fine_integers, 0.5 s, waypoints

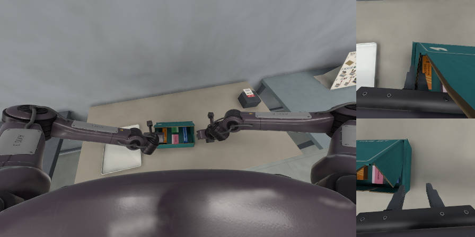R 397 -161 140, 32 13 -94, 13 -99 -9, 44. L 437 114 118, 64 0 -77, -2 -100 -1, 2. Base. Camera 122 -4 791, 52 -3 -85, -5 -100 0
39692,-16132,14001,-29801,-1645,-5065,4421,43677,11433,11789,-29509,330,-10691,221,0,0,0

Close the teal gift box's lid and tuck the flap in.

40448,-19146,17555,-26153,-7641,-5817,4421,43765,11359,11779,-29495,319,-10700,0,5,6,-1
